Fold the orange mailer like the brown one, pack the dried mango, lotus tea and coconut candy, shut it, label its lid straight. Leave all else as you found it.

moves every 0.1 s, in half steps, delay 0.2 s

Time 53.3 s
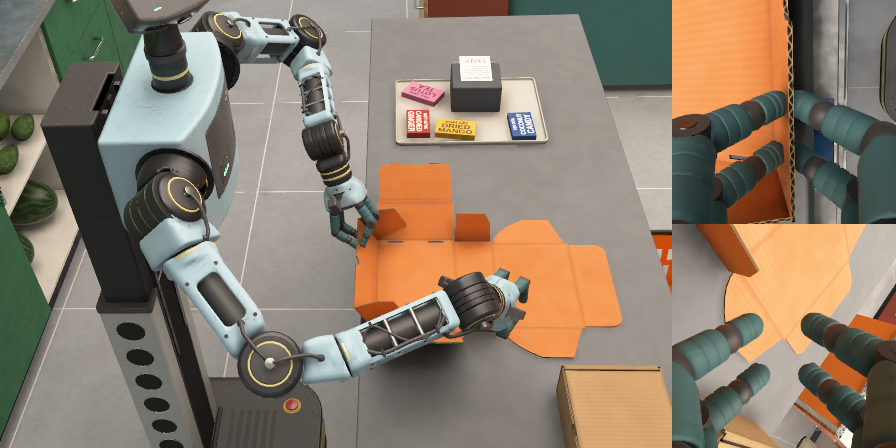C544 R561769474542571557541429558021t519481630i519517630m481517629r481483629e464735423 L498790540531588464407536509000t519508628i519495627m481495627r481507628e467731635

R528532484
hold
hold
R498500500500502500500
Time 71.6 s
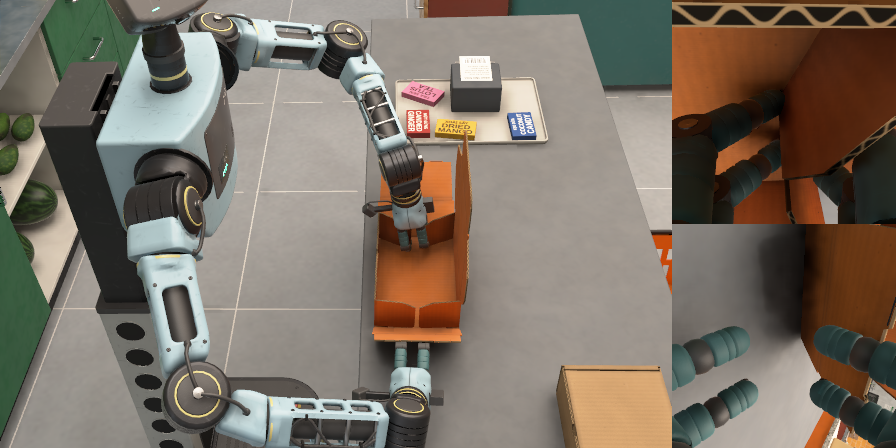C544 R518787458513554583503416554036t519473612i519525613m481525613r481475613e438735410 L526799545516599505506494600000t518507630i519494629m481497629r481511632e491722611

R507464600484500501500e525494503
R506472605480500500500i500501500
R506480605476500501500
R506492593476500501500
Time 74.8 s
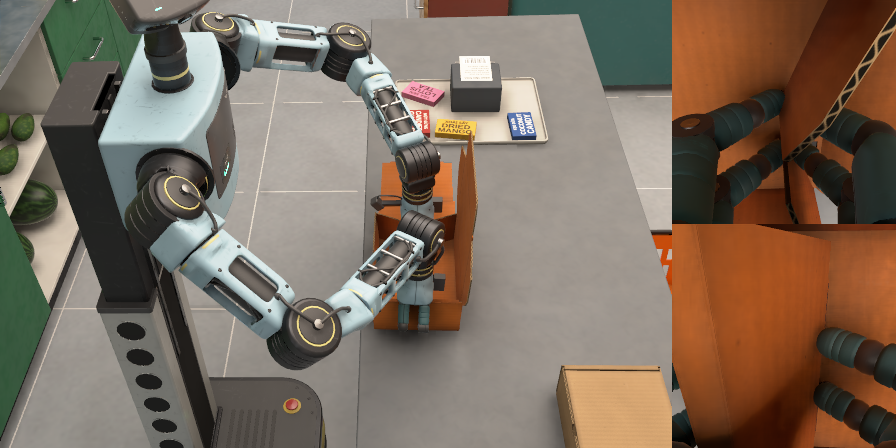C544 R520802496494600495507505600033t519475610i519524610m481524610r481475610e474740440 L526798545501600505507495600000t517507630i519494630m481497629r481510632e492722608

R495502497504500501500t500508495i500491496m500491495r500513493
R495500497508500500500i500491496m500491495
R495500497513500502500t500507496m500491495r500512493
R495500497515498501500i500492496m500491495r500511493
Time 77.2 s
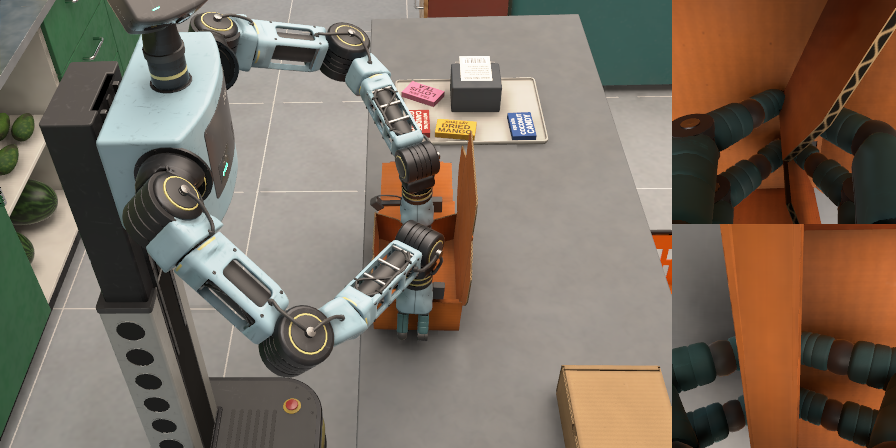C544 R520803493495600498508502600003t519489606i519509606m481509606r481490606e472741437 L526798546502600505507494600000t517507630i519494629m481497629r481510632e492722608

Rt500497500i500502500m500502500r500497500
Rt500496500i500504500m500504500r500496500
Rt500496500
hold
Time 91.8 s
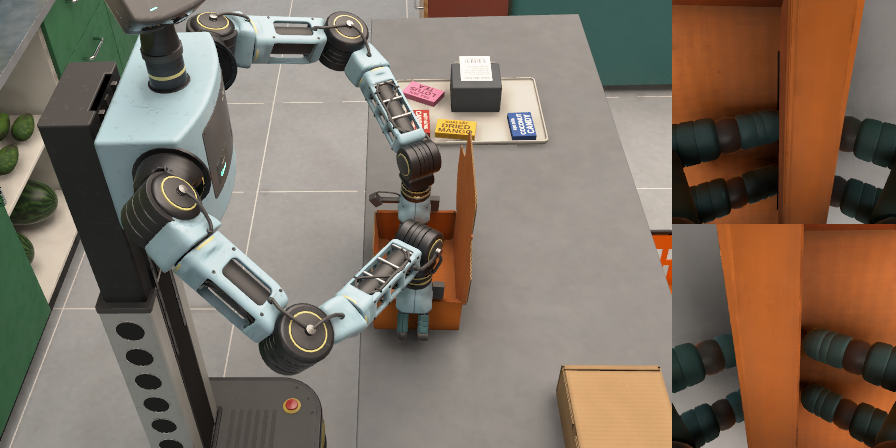C544 R519803493495600497507504600019t519482609i519517609m481517609r481482609e473741438 L523803553494600504506496600003t519512607i519493603m481492604r481511606e492718611

Lt500501501i500499500m500499500r500501501
Lt500503501i500497500m500497500r500503501
Lt500504501i500496500m500497500r500504501
hold
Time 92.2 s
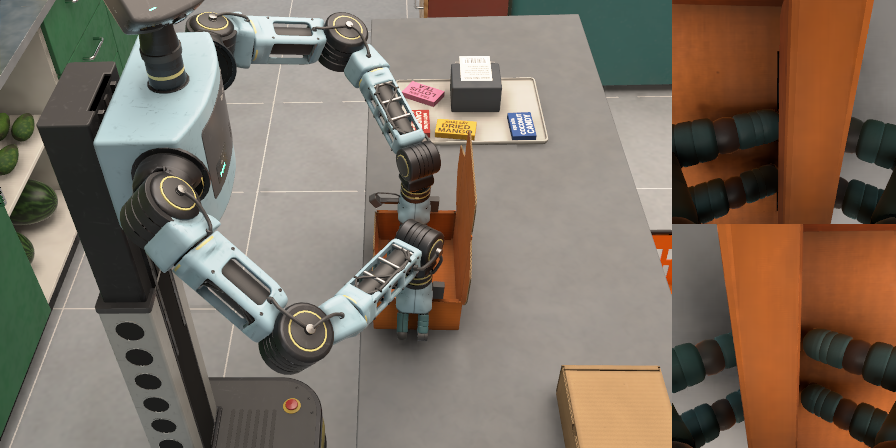C544 R519803493494600497507504600019t519482609i519517609m481517609r481482609e473741438 L524803553495600504506496600005t519512606i519492603m481491604r481512606e492718611

hold
hold
Lt500501501i500497503m500496502r500501501
L496522503i500496504m500495503
Rt500505500i500496501m500496501r500505501 L496518503t500497502i500500505m500501504r500497502
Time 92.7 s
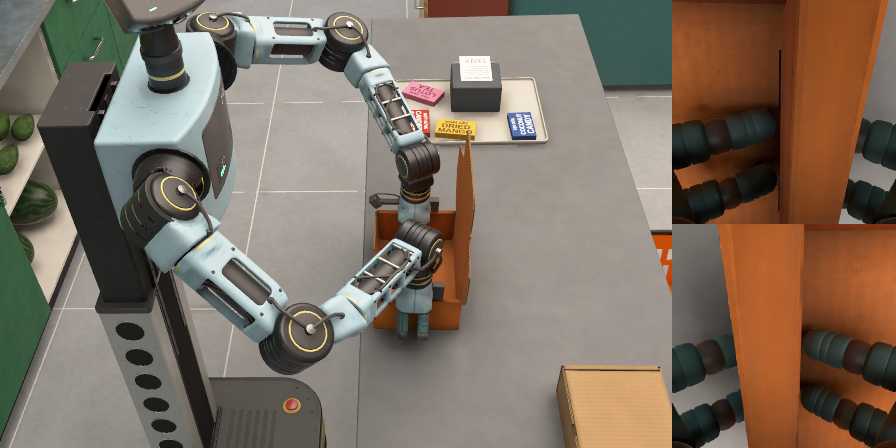C544 R519803493494600496507504600019t519482609i519517609m481517609r481482609e473741438 L524804553496600504506496600012t519516607i519488603m481488604r481516607e492718611

Lm500502504
Rt500505500i500495500m500495500r500505500 Lt500496501i500503502m500503502r500496501
Rt500505500i500495500m500495500r500505500 Lt500501500i500504501m500504501r500501501
Rt500505500i500495500m500495500r500505500 Lt500501500i500504501m500505500
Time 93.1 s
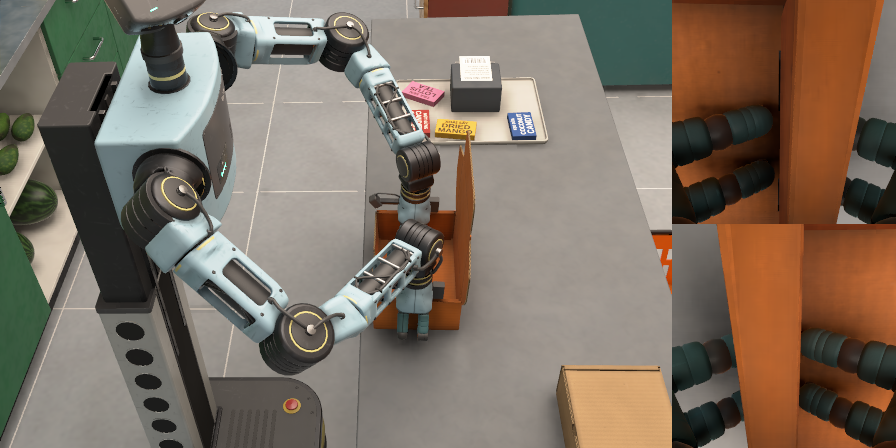C544 R520803493495600496507504600012t519486609i519514609m481515609r481486610e473741438 L524804553495600504506496600011t519514609i519487608m481487609r481514609e492718611

Ri500500499m500500499r500505500 Li500505500m500505500
Rt500503498i500496497m500496497r500504497 Li500505500m500505500
Rt500507493i500488490m500488490r500511490 Li500505500m500499500
Rt500511489i500482484m500482484r500517483 Lt500495497i500507495m500507495r500492495
Rt500512489i500481483m500481483r500518483 Lt500490493i500513488m500514488r500485489
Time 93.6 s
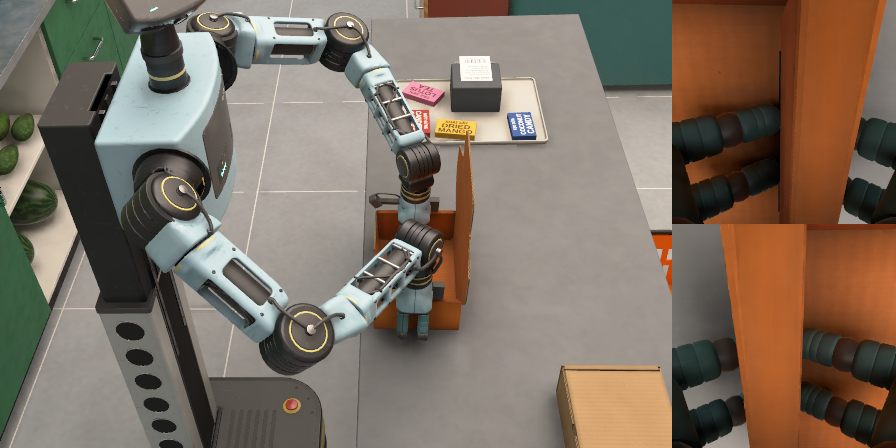C544 R520803493495600496507504600006t519490610i519512609m481512609r481490610e473741438 L524804553495600504506496600007t519515609i519492610m481492610r481515609e492718611

Ri500483484m500483484r500517483 Lt500486489i500517482m500519482r500480483
Rt500511490 Lm500517483
Lt500488490
Lr500483484
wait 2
R501498506t500510492i500485487m500485487r500515486 L500498510t500490492i500514486m500515486r500485487e504490497
R505482515t500508493i500487489m500487489r500513488 L504482520t500491493i500513488m500513488r500486489
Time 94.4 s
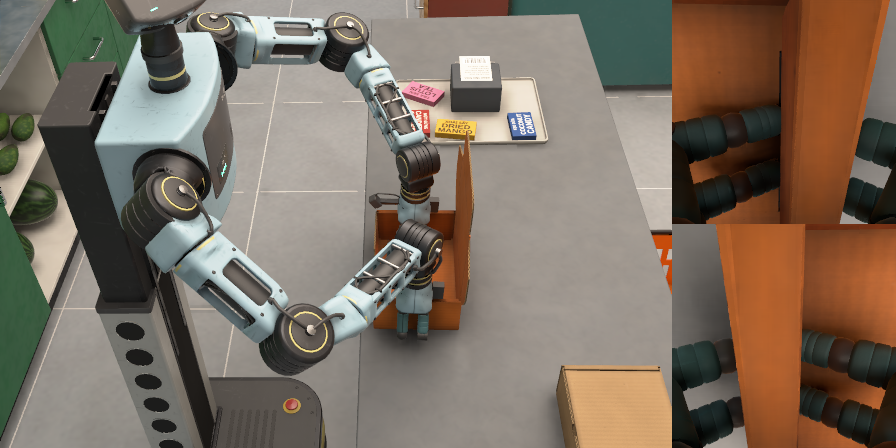C544 R520804493495600496507504600003t519491608i519510608m481510608r481491609e473741438 L524804553495600504506496600003t519513608i519494609m481493609r481512608e492718611

R515478534i500488490m500488490r500512489 L514480540t500492494i500512489m500512489r500488490
R522482553t500507494m500488490r500511490 L519482557t500493495i500511490r500488491
R523490565498498500500i500489491m500489491 L521490567i500510490m500511490r500489491
R525496568t500506495r500510491 L522496571
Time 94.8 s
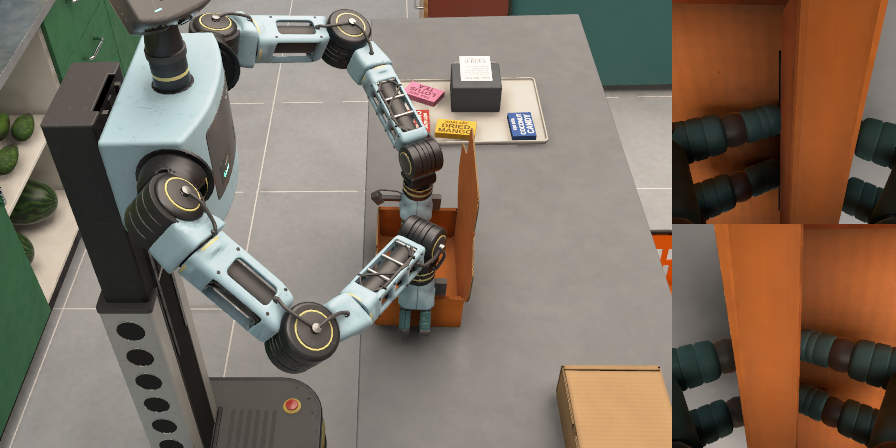C544 R521802495493600496507504600003t519491608i519510609m481510609r481491609e474740440 L525802555494600505506496600003t519513608i519493609m481493609r481513609e492716613

R527498568i500490492 L526500572t500494495i500510491m500510491r500490492
R529500568498498500500m500490491 L528500570502498500500
R529500568r500510492 L528500570
R527502566r500509492 L526502570i500510491
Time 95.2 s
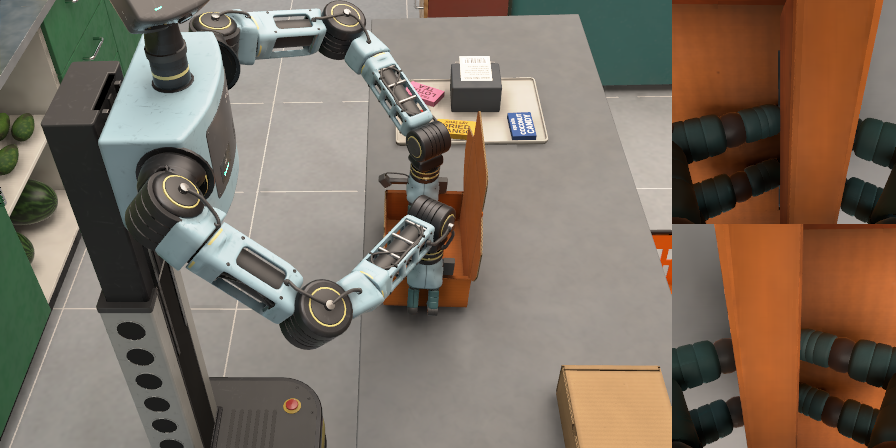C544 R525801506493600496506505600004t519491609i519510609m481510609r481491609e479740451 L529801566493600505506496600004t519513608i519493609m481493609r481513609e489715618

R526508562 L523508565
R522514553t500504497i500492494m500492494r500507494 L521514557t500496497i500507494m500508494r500492495
R515512534t500501499i500497498m500497498r500503498 L513512538t500499499i500503498m500503498r500497498e498500502
Rt500499500i500501500m500501500r500499500 Lt500501500i500499500m500499500r500501500
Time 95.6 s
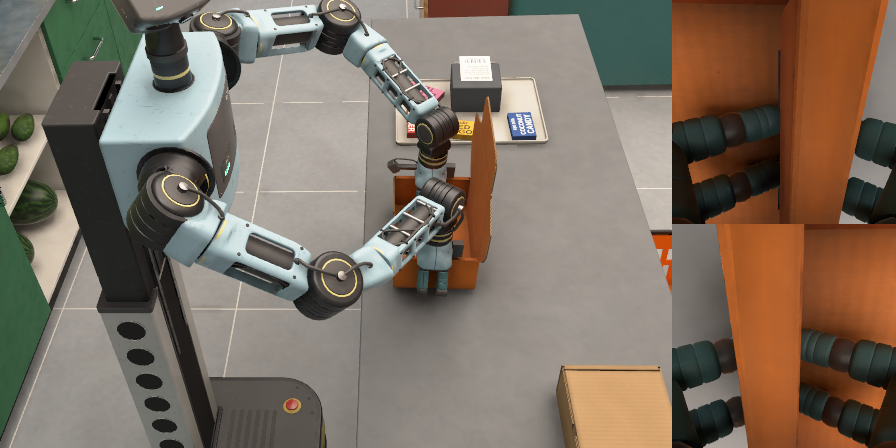C544 R531801518492600495506505600004t519491609i519510609m481511609r481491609e483738464 L534801578493600504505496600004t519513608i519493609m481493609r481513609e487714623

R500502502t500497500i500503500m500503500r500497500 Lt500503500i500497500m500497500r500503500
Rt500495499i500504499m500505499r500495499 Lt500505499i500495499m500495499r500505499
Rt500489500i500510499m500510499r500489499 L498502498502500500500t500509500i500487498m500487498r500509499
Rt500491500r500491500 Lt500505501i500488499m500488499r500506500
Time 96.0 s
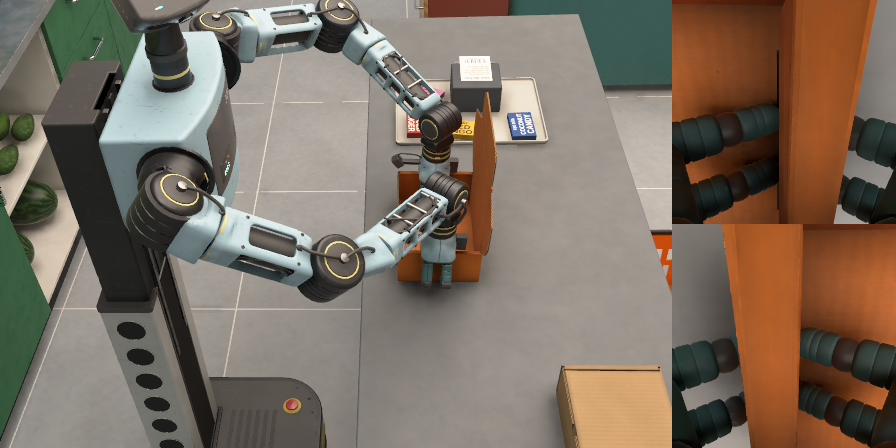C544 R533803522492600495506505600008t519489609i519513610m481513610r481489610e484737470 L536803583493600505505496600008t519515609i519490610m481490610r481514609e486714624

Rt500495500i500505500m500505500 L498500498i500492500m500492500
Rm500501500 Lm500498500
hold
R498496498 L498496498
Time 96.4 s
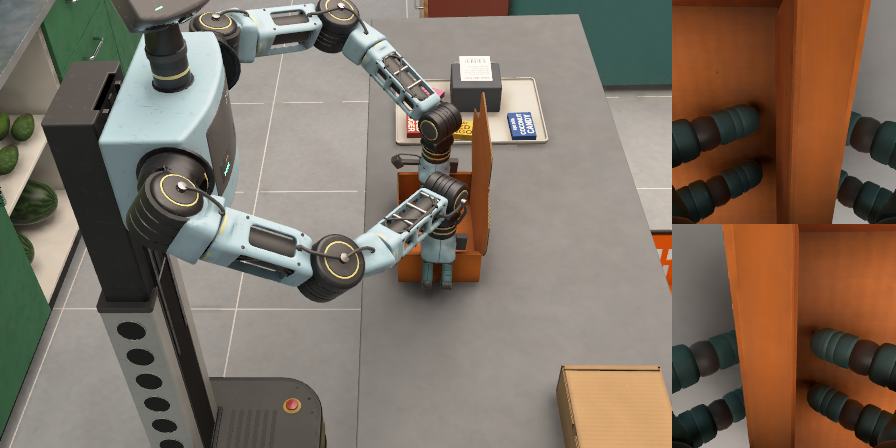C544 R533803522493600495506506600026t519479609i519522609m481522609r481480609e484737470 L536803583493600506505495600026t519521609i519479609m481479609r481521609e486714623

R498470498 L498470498
R498440498e513478485 L498440498
R498416498 L498416498
R498408498 L498406498
R497406496 L497404496
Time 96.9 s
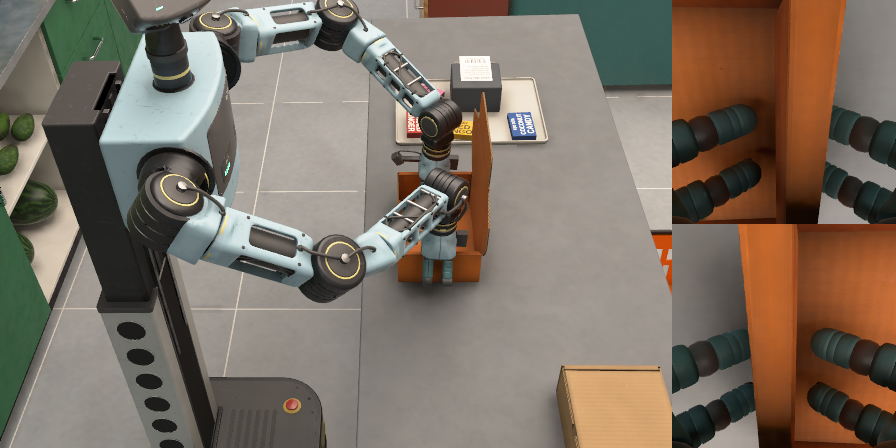C544 R533799522493600495506505600026t519479609i519521609m481521609r481479609e484736469 L536799583493600506505495600026t519521609i519479609m481479609r481521609e486713625

R498410498 L498410498
R498436498 L500436498
L498464498
R497488496
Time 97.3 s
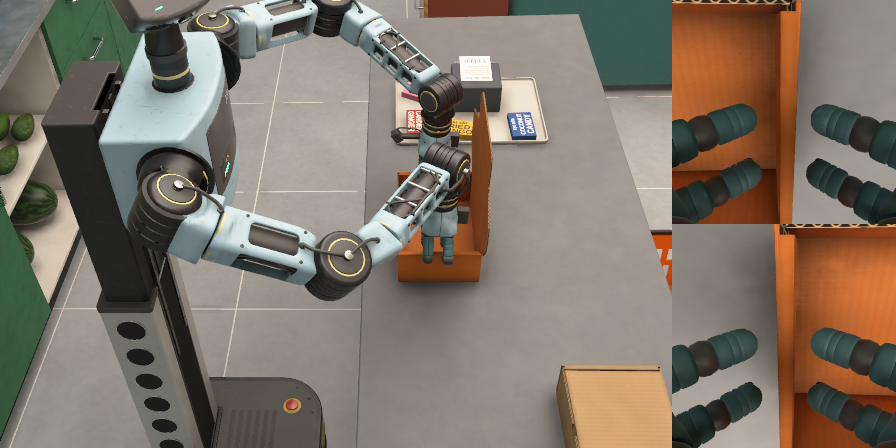C544 R533786522493600495506505600026t519479609i519521609m481521609r481479609e487731466 L536786582494600505505495600026t519521609i519479609m481479609r481521609e484707628

L498496498
hold
R498500498
hold
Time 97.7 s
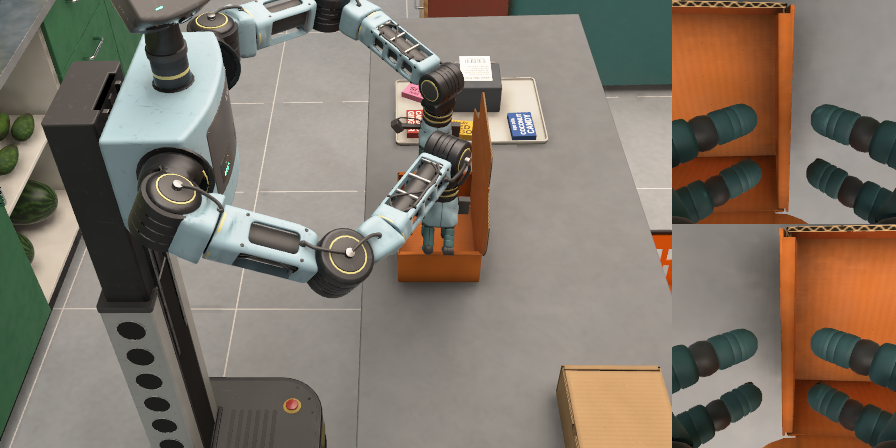C544 R533779522493600495506506600026t519479609i519521609m481521609r481479609e488730466 L536780583493600506505495600026t519521609i519479609m481479609r481521609e484705629

hold
L497498496
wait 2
Lt500502503i500499503m500498503r500502503
Lt500511513i500489513m500489513r500511513
Lt500525520i500473521m500472521r500527521
Lt500538518i500462519m500462519r500538519
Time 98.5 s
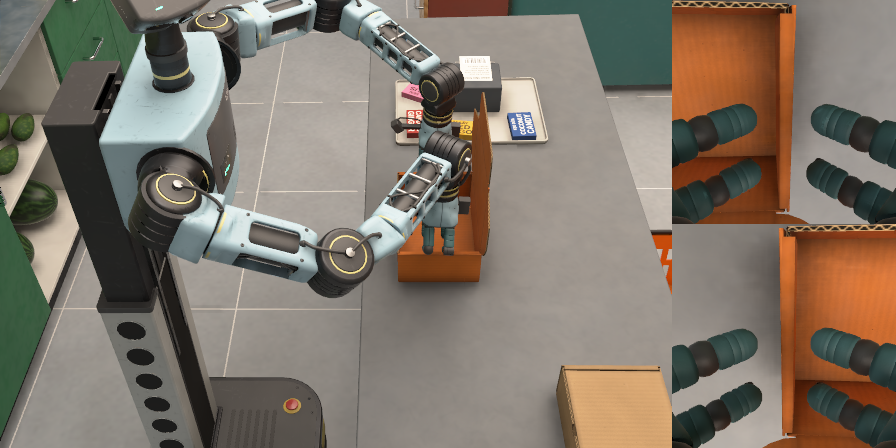C544 R533779522493600495506506600026t519479609i519521609m481521609r481479609e488730466 L536780582493600506505495600027t519522610i519478610m481479609r481522610e484705629

Lt500533509i500467511m500467511r500533511
Li500481503m500481503r500519503
Li500490499m500490499r500510499
hold
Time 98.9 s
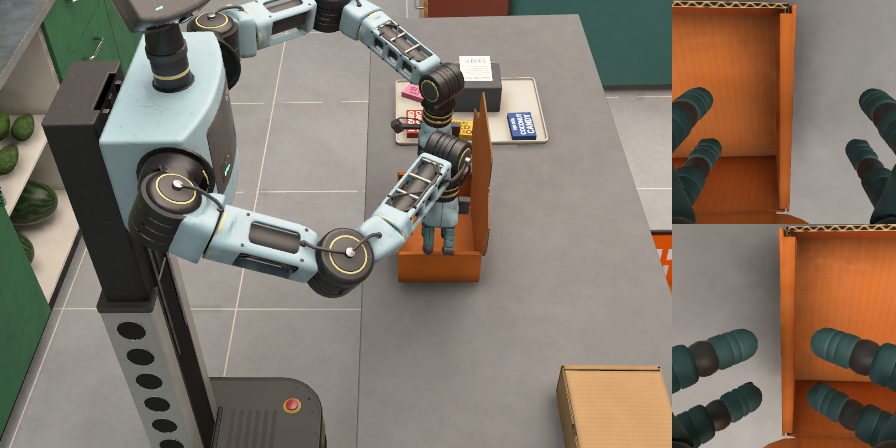C544 R533779522493600495506506600026t519479609i519521609m481521609r481479609e488730466 L536780582493600506505495600099t519559632i519444632m481444632r481556632e484705629

hold
Rt500498503i500501503m500501503r500498503
Rt500489513i500511513m500511513r500489513 Lm500499500r500501500
Rt500474521i500527521m500527521r500473521
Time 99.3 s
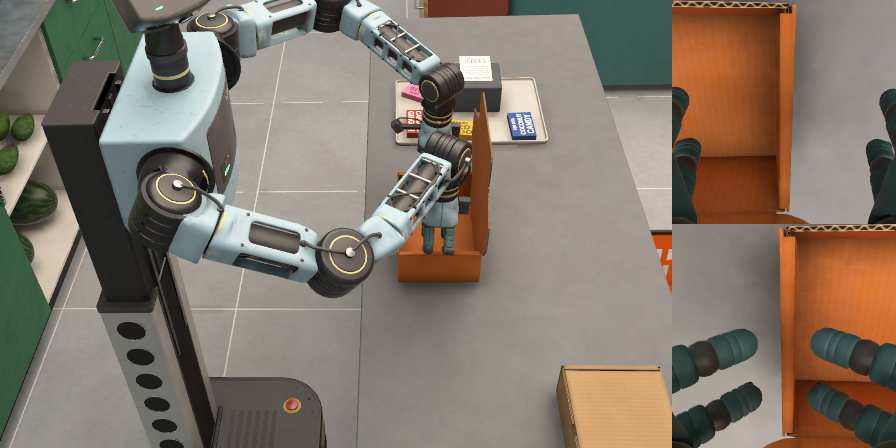C544 R533779522493600495506506600026t519479609i519521609m481521609r481479609e488730466 L536780582493600506505495600112t519566631i519435631m481435631r481565631e484705629

Rt500462519i500538519m500538519r500462519
Rt500467509i500533510m500533510r500467510
Ri500519503m500519503r500481503
Ri500510499m500510499r500490499
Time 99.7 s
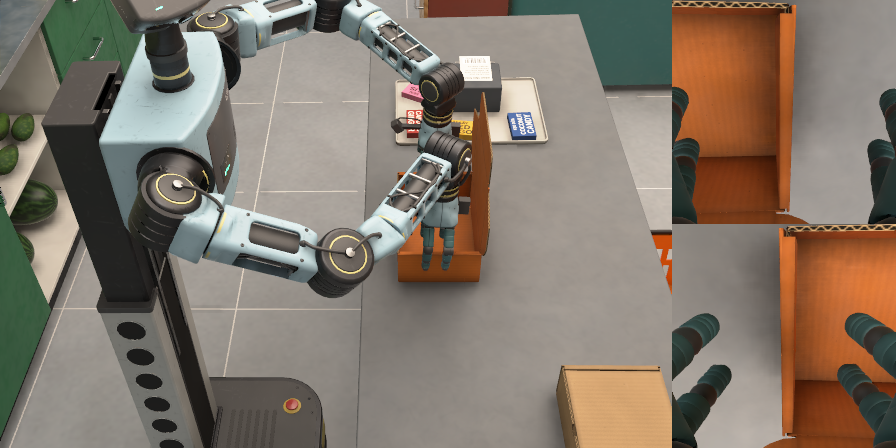C544 R533779522493600495506506600088t519447632i519551631m481551631r481449631e488730466 L536780582493600506505495600112t519566631i519434631m481434631r481566631e484705629

Rt500498500
Rt500499500i500503500
R484490479t500512500i500488500m500488500r500512500 L485486509t500488500i500512500m500513500r500488500e490490512
R463472446502498498500t500512500r500512500 L459464530497500496500e465476541
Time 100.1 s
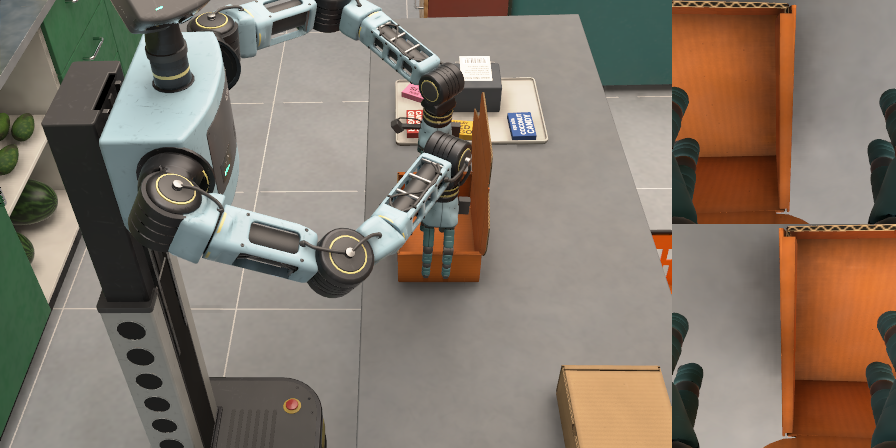C544 R533779522493600495506506600112t519434631i519564631m481564631r481436631e488730466 L536780582493600506505495600112t519566631i519434631m481434631r481566631e484705629

R441456416503498495500t500511500m500488500r500511500e486494383 L437442551t500489500i500512500m500512500r500489500e434472568
R427448396t500510499i500490499m500489499r500510499e481472359 L421430564495500495500t500490500i500511500m500511500r500489500e414474580
R420448389504500497500t500511500i500489500m500489500r500511500e473460359 L415426567495500495500t500498500i500501500m500501500r500499500
R420448389502500498500t500511500i500488500m500488500r500511500e462452365 L416428569495500495500t500496500i500508501m500508501r500492501
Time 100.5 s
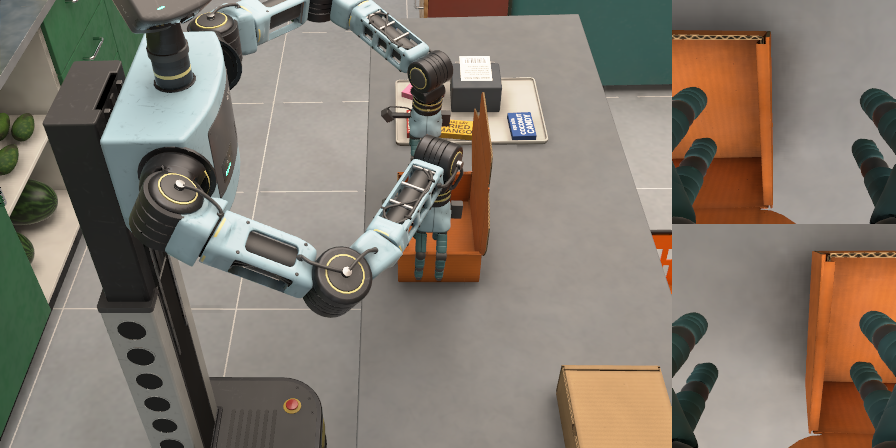C544 R527775514495600496505504600090t519447631i519553631m481552631r481447631e486730457 L530774588495600504505496600090t519553632i519447631m481447631r481554631e479702634

R422448389502500500500t500512500i500488500m500488500r500512500e449456375 L418428571495500497500t500497500i500504500m500504500r500497500
R424448390502500500500t500511500i500488500m500488500r500511500e439460383 L418428571497498496500t500497499
R422448389502500500500t500512500i500488500m500488500r500511500 L430440558497498496500t500497499i500502499m500502499r500498499
R422448389502500498500t500512500i500488500m500488500r500512500 L454462535r500497499
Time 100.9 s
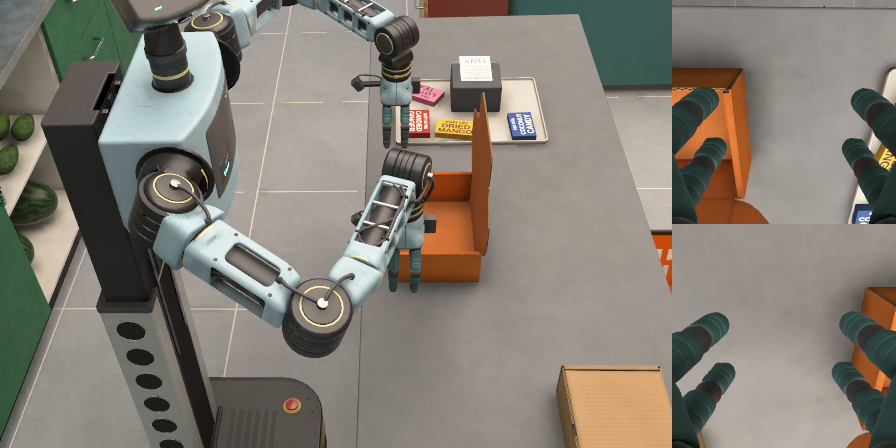C544 R515766496498600498505502600062t519461631i519540631m481539631r481460631e480724433 L517762599499600501505499600078t519548632i519453632m481453632r481548632e461699647

R422446389502500498500t500502500i500497500m500497500r500503500 Lt500495500i500507500m500507500r500493500
R423448388t500507498i500489498m500489498r500511498 Lt500499500i500501500m500501500r500498500
R437458408502498500500t500503499i500497499m500497499r500503499
R458472443t500509498i500489497m500489497r500512497
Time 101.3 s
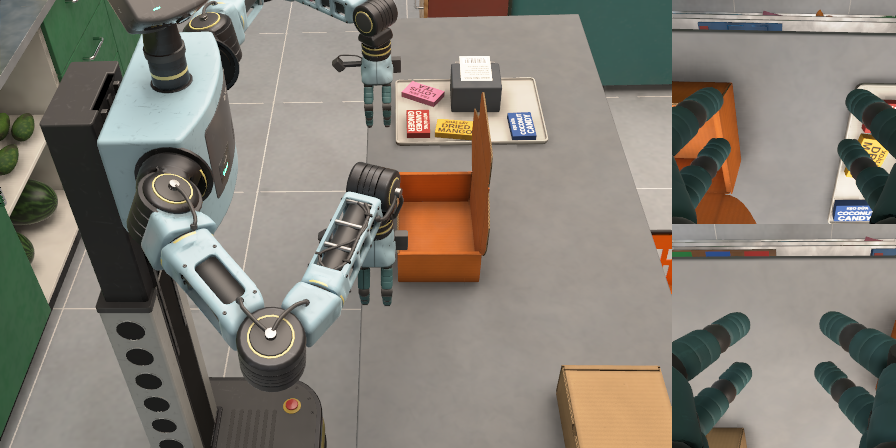C544 R502758478500600500505500600042t519471631i519529631m481529631r481470631e467717415 L509756605501600500504500600071t519544631i519457631m481457631r481544631e448699652

Rt500499501i500500501m500501501r500500501 Li500498500m500498500
Rt500504500i500492499m500492499r500508499 Lr500501500
Rt500497501i500503501m500504501r500497501
Ri500503501m500503501
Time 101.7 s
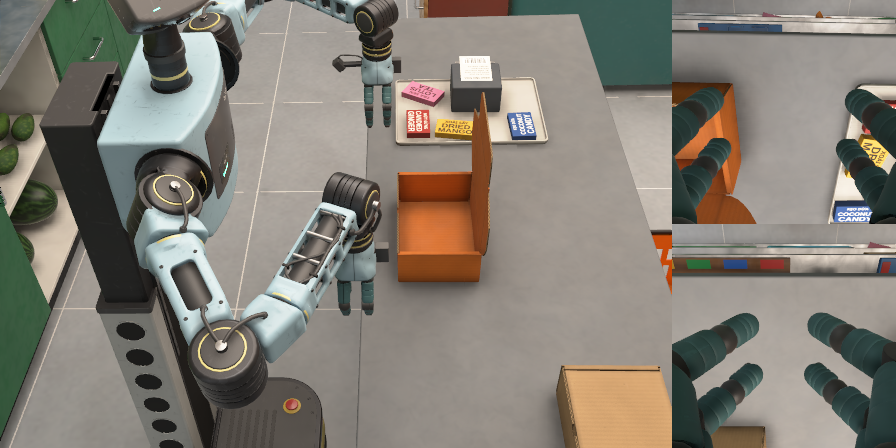C544 R495753469501600501504499600030t519477630i519522630m481522630r481477630e454712406 L509756605500600500504500600073t519544631i519456631m481456631r481544631e449699652

Rr500496501
R498500498
R497500496
R497500496 L496498501
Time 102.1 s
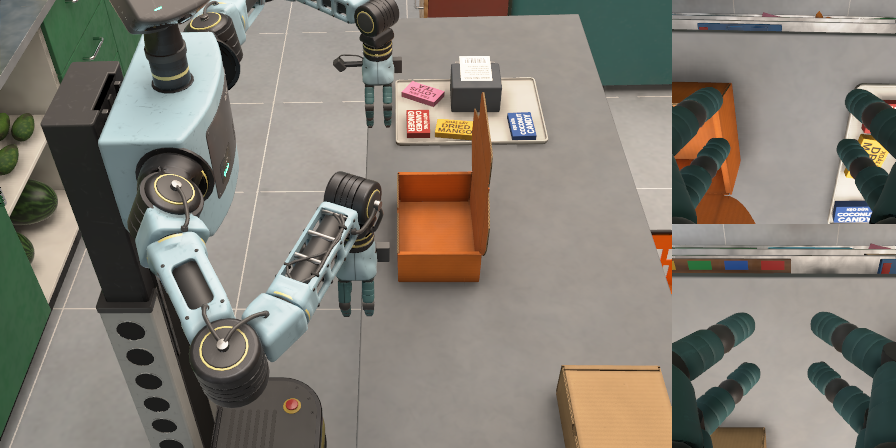C544 R496753469500600500504500600033t519475631i519524631m481524631r481475631e454712406 L510756605500600500504500600073t519544631i519455631m481455631r481545631e449699652

hold
hold
hold
B499502497
B497508489
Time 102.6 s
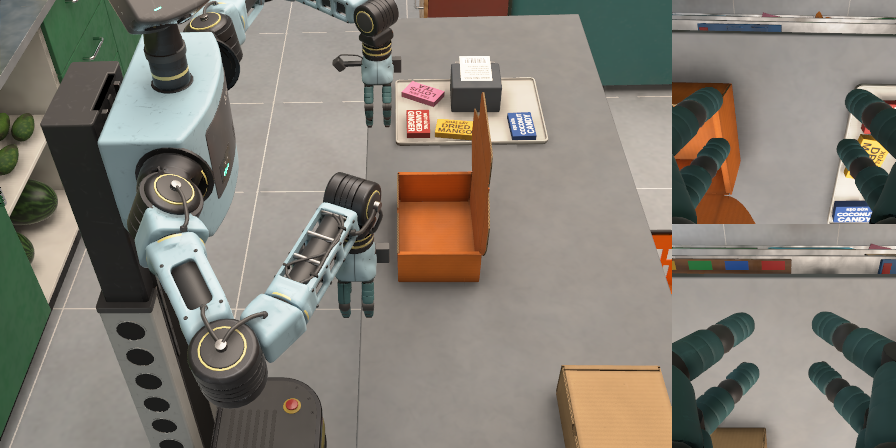C544 R496753468500600500504500600034t519475631i519525631m481525631r481475631e453712406 L509756606500600500504500600073t519544631i519455631m481455631r481545631e448699652

B495516478
B492526465
B490534454
B488542443
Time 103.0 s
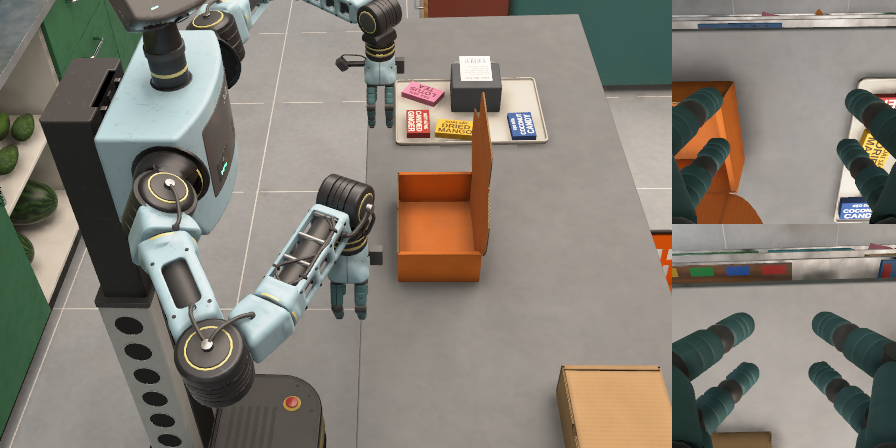C544 R492754468500600501508499600034t519475631i519525631m481525631r481475631e449712408 L511755605500600501508499600073t519544631i519455631m481455631r481545631e451699654

R497498505 B486548435
B485553428
B484557424
B484559420
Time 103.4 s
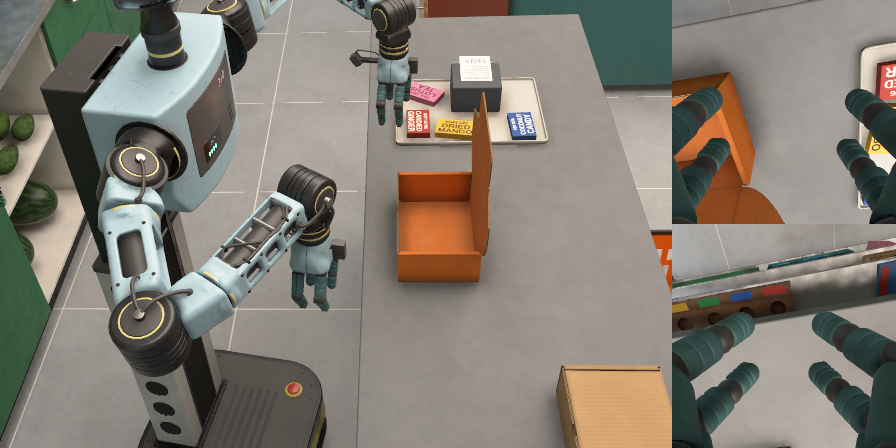C544 R477753474500600500525500597034t519475631i519525631m481525631r481475631e426712420 L519755606500600500525500597073t519544631i519455631m481455631r481545631e467699663

B484560419
B485560419
B485558422
B485554427
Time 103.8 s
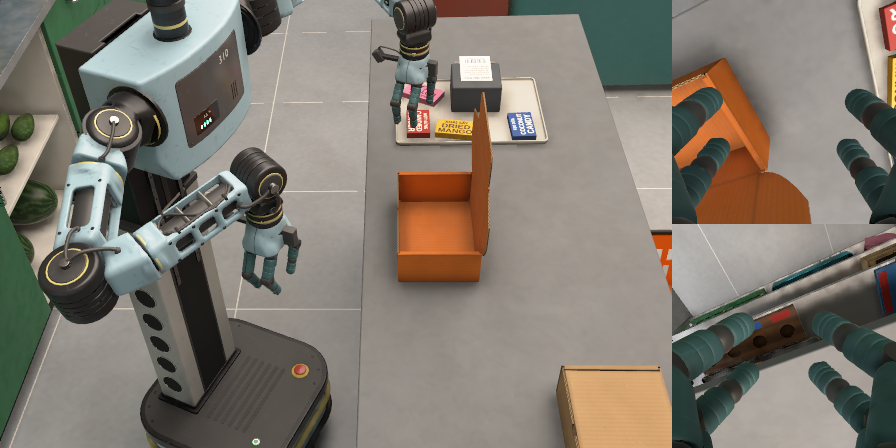C544 R458753486500600500547500588034t519475631i519525631m481525631r481475631e396711444 L530755604500600500547500588073t519544631i519455631m481455631r481545631e492699671

B486548434
B488542442
B490536451
B491528462
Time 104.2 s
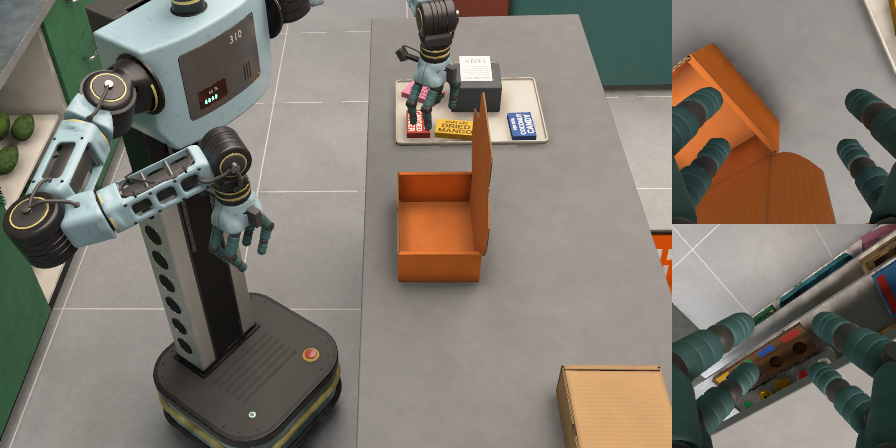C544 R445753500500600500564500577034t519475631i519525631m481525631r481475631e375712472 L539756600500600500564500577073t519544631i519455631m481455631r481545631e516699674

B494519474
B497509487
hold
hold
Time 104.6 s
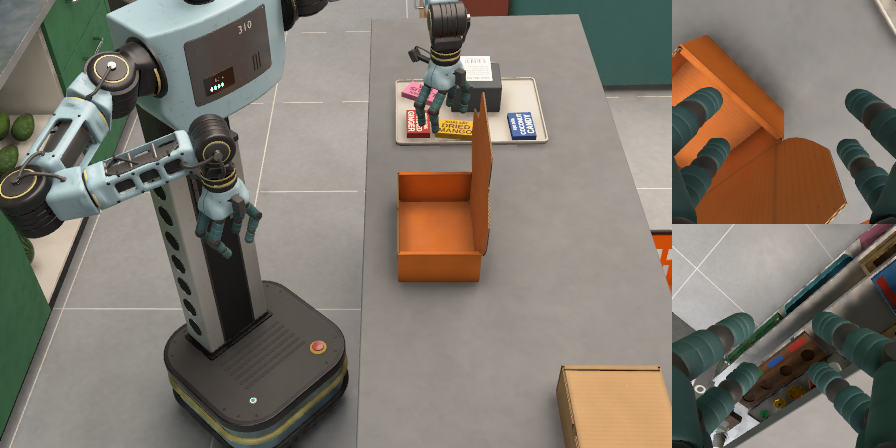C544 R439753507500600500571500570034t519475631i519525631m481525631r481475631e366711489 L543756598500600500571500570073t519544631i519455631m481455631r481545631e530699673

hold
hold
hold
L513516544500486500500
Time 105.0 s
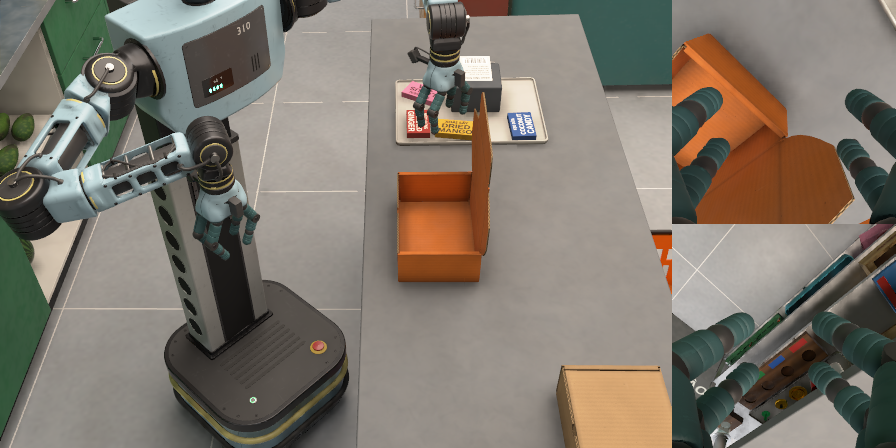C544 R439754506500600500571500570034t519475631i519525631m481525631r481475631e365711490 L543755597500600500571500570073t519544631i519455631m481455631r481545631e530699673

L524532583500470500500
L533544616500458500500
L533546628500454500500
L535548630500452500500
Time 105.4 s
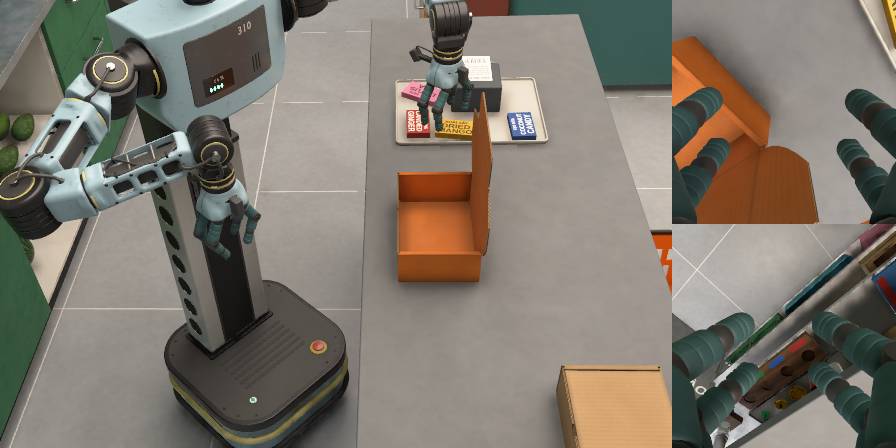C544 R439753507500600500571500570034t519475631i519525631m481525631r481475631e365711490 L545759605500600500564500576073t519544631i519455631m481455631r481545631e527700677

L537548627500452500500
L536550625502454500500e429512552
L530552623502456500500e435512543
L508570604502464500500
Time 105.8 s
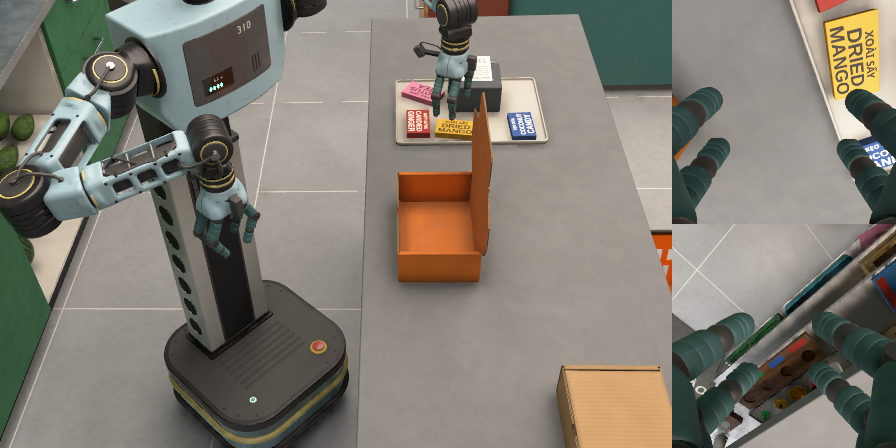C544 R439753507500600500571500570034t519475631i519525631m481525631r481475631e365711490 L552767626500600499541501591073t519544631i519455631m481455631r481545631e515702690

L487582582502474500500
L481566549502484500500
L486536523
hold
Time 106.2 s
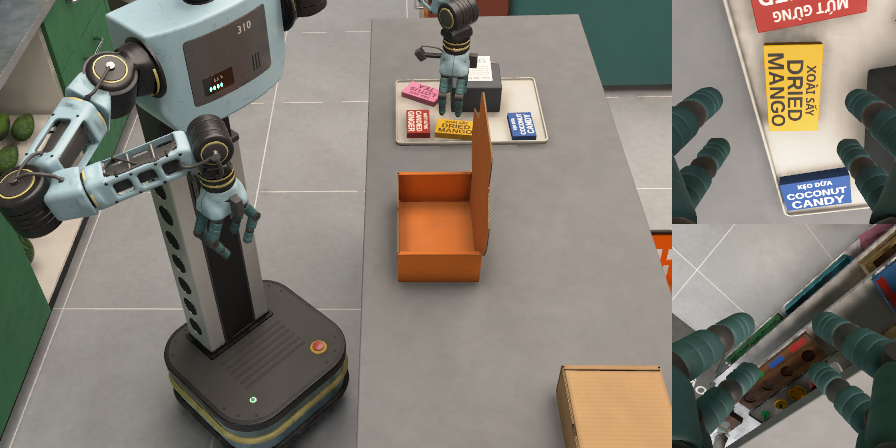C544 R439753507500600500571500570034t519475631i519525631m481525631r481475631e365711490 L553779642499600500523500597073t519544631i519455631m481455631r481545631e505703697

hold
hold
hold
L514524497t500498500i500502500m500503500r500498500
L529552492t500494500i500508500m500508500r500492500
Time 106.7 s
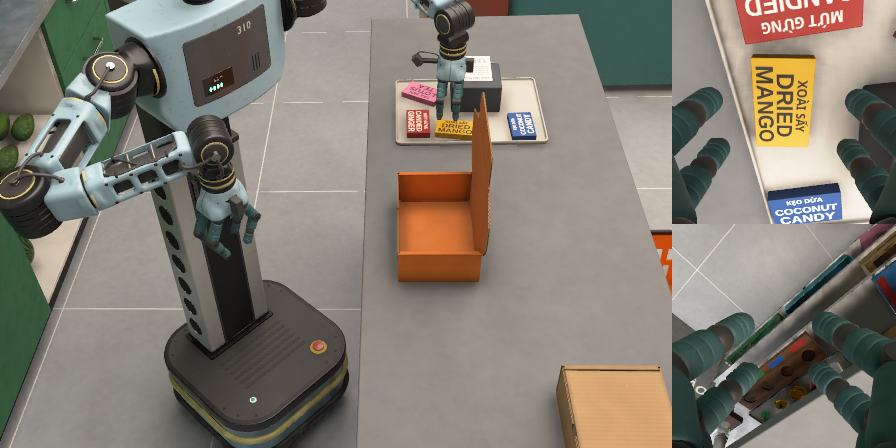C544 R439753507500600500571500570034t519475631i519525631m481525631r481475631e365711490 L552782644500600500520500598073t519544631i519455631m481455631r481545631e503703698

L531580492t500498500i500502500m500502500r500498500
L520586496500502498500t500494500i500508500m500507500r500493500
L509564504t500498500i500502500m500502500r500498500
L502536510t500494500i500507500m500508500r500493500
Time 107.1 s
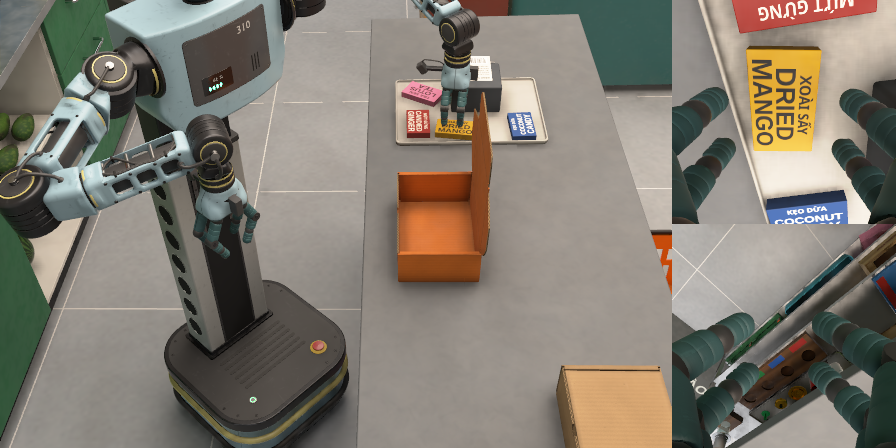C544 R439753507500600500571500570034t519475631i519525631m481525631r481475631e365711490 L556788643499600500521500598065t519541631i519459631m481459631r481541631e509703694

L498516511t500499500i500501500m500501500r500499500
L497510507
L498508502t500502500i500498500m500498500
hold
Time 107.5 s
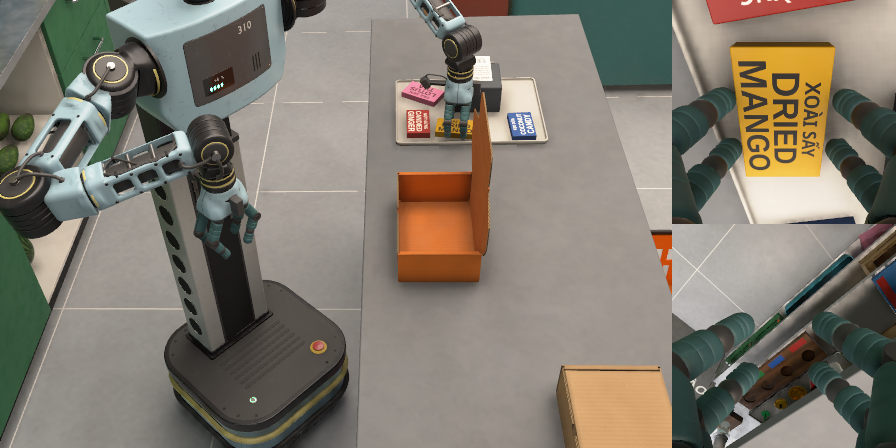C544 R439753507500600500571500570034t519475631i519525631m481525631r481475631e365711490 L557797644500600500521500598057t519536631i519464631m481464631r481536631e512703692

Lr500501500
Lt500495500i500505500m500505500r500495500
hold
Lt500495500
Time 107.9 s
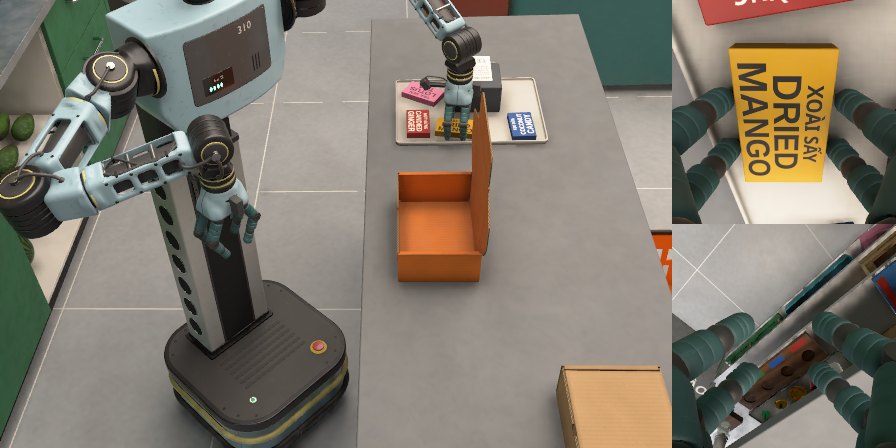C544 R439753507500600500571500570034t519475631i519525631m481525631r481475631e365711490 L558798644500600500521500598060t519538631i519462631m481463631r481537631e513703692

Lt500499500i500501500m500501500r500499500
Lt500496500i500507499m500507499r500494499
Lt500493499i500512498m500512498r500488498
L498494500t500491498i500515497m500515497r500485497
L498472500
L498446500t500492499e475504517
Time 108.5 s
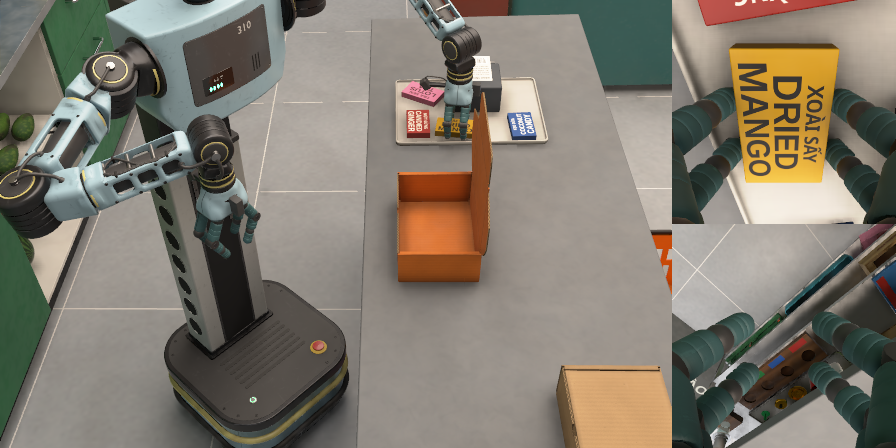C544 R439753507500600500571500570034t519475631i519525631m481525631r481475631e365711490 L558798644500600500521500598051t519534631i519466631m481466631r481534631e513703692

L498426500
L496422501
L496442501
L498468500
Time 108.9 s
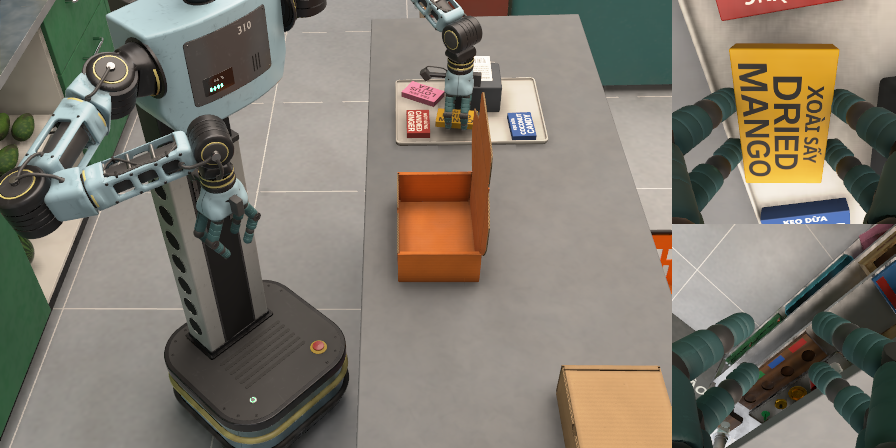C544 R439753507500600500571500570034t519475631i519525631m481525631r481475631e365712490 L558790644500600500521500598050t519533631i519467631m481467631r481533631e509703694

hold
hold
hold
hold
